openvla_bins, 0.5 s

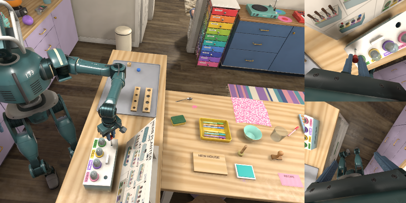R -642 128 790, -7 68 73, -84 36 -42, 110. L -214 183 1080, -9 68 73, -72 46 -52, 17. Base. Camera 1084, 7 -69 -72

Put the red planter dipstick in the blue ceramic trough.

128 128 128 128 128 128 255 127 133 133 128 128 128 35 128 128 128
